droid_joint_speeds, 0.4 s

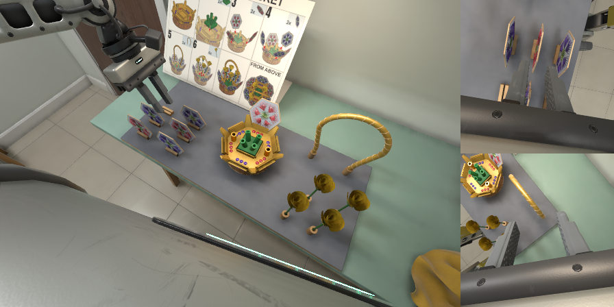R joints 58 75 -34 127 -81 83 1, 386 -232 315, 34 41 -85, 77 -64 0, 50. L joints 69 74 -79 105 -75 75 -75, 382 287 133, -9 -40 -91, -98 21 0, 22. Torso joints 427. Base. Head 19 60. Camera 103 21 503, 47 16 -87, 32 -95 0

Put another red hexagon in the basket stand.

[0.00, 0.00, 0.00, 0.00, 0.00, 0.00, 0.00, 0.54, -0.18, -0.09, -0.08, 0.01, -0.13, -0.25, 0.02, 0.80, 0.000, 0.000, 0.000, 0.000, 0.00, 0.00]
